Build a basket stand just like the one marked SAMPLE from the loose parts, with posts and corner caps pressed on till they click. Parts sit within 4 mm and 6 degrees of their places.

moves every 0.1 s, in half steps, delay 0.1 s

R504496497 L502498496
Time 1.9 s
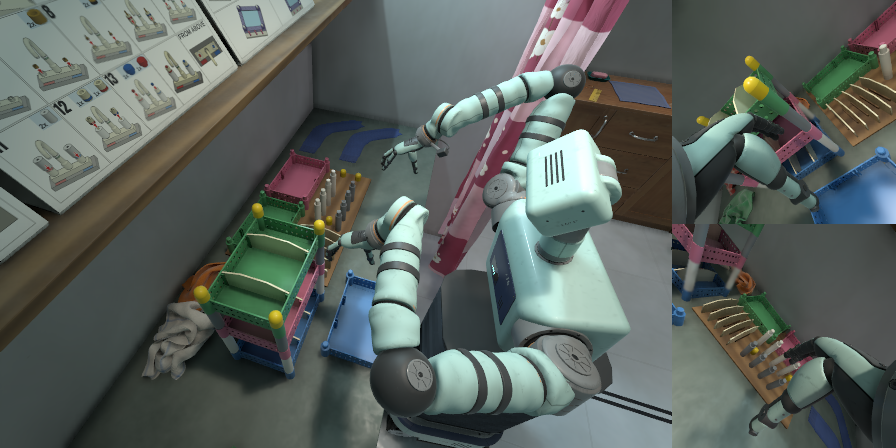C549 R553662448500600500401500517080t513490603i518589604m503589605e645592451 L513660361500600500599500483081t513510603i518411604m503410605e527620283

R507498499501500498500
R512500499501500494500e498506508
R522504501503500486500e501512514 L503496499
R536508505505500478500e501514514
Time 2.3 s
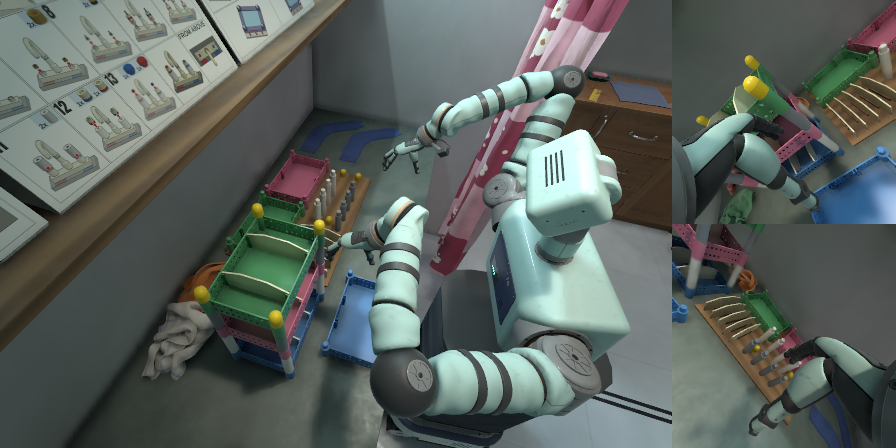C549 R555662448504600501401504517080t513490603i518589604m503589605e646593452 L513660361500600500599500483081t513510603i518411604m503410605e527620283

R544510507505500473500e501512514
R546512507507500470500e497510514
R546512504506500472500e494510515
R541510504505500473500e493510517
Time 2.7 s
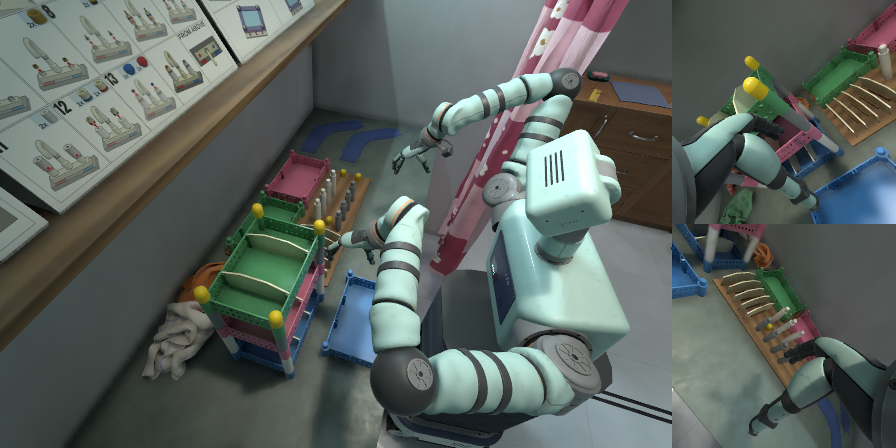C549 R565665450524597505404523517080t513490603i518589604m503590605e647596454 L513660362500600500599500483081t513510603i518411604m503410605e527620283

R532506504504500480500e491510516
R521504502502500488500e493508512
R513502500502500492500e493508512
R507498499e493510512
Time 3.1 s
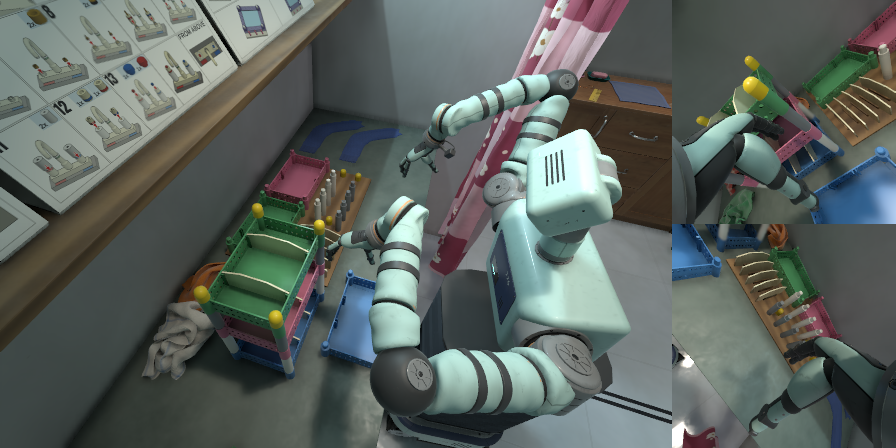C549 R571667451536593507408534518080t513490603i518589604m503590605e647598457 L513660362500600500599500483081t513510603i518411604m503410605e527620283

R505496498501500498500e495508509
hold
R501498498
R501498498
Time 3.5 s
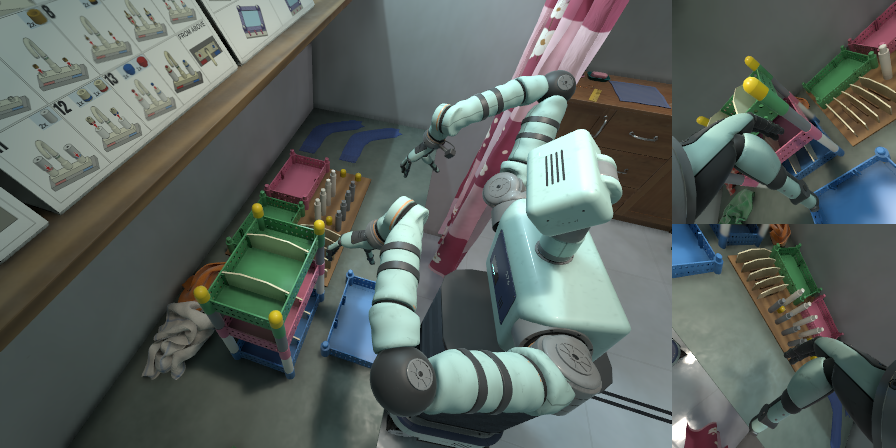C549 R571667451537592507408536518080t513490603i518589604m503590605e647599458 L513660362500600500599500483081t513510603i518411604m503410605e527620283

hold
hold
R504496497
R505494496
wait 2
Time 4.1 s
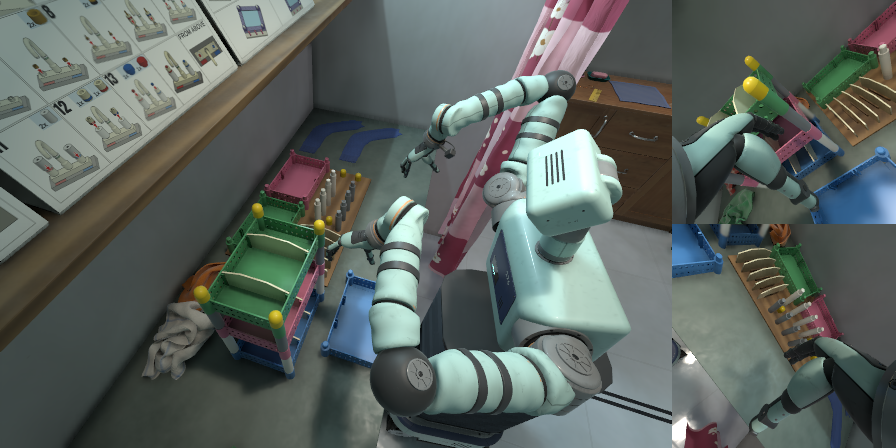C549 R572667451537592507408536518080t513490603i518589604m503590605e647599458 L513660362500600500599500483081t513510603i518411604m503410605e527620283

hold
hold
hold
Li501500500m501500500
Li502500500
Lm502500500
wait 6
Ri501500500m501500500
Ri502500500m502500500
hold
hold
hold
hold
hold
R501496498
R495496497500496500500
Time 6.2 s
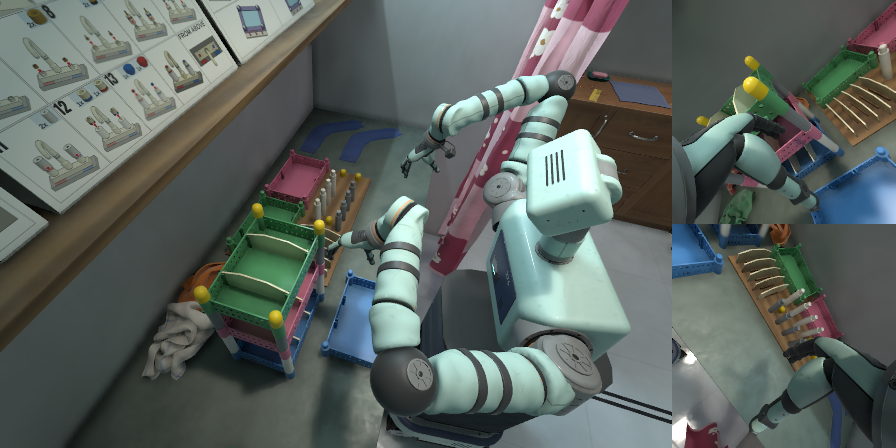C549 R572667451537592507408536518080t513490603i520589604m505590605e647599458 L513660362500600500599500483081t513510603i520411604m506410605e527620283

R482498499498488504500
R465500502494478506500
R449502502493470510500e461544552
R434506501493464512500e449558561
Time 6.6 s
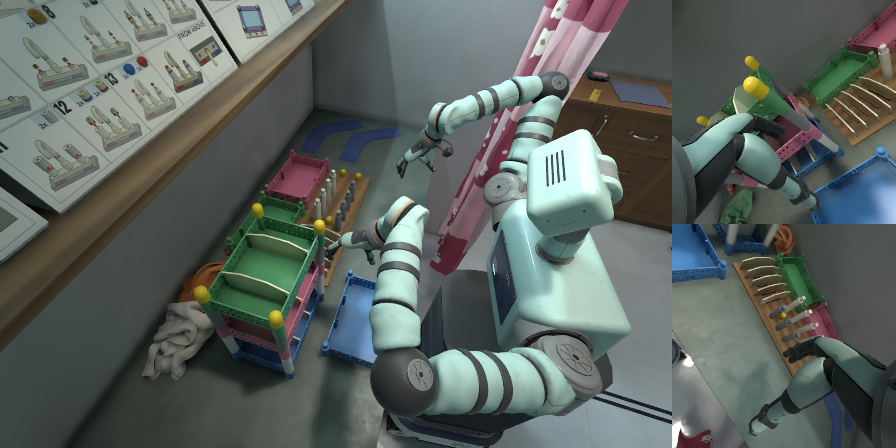C549 R567667451535593509406534509080t513490603i520589604m505590605e644602462 L513660361500600500599500483081t513510603i520411604m506410605e527620283

R420510496492458514500e435568563
R408514489491452518500e422580560
R397520481491448520500
R389528470493446521500
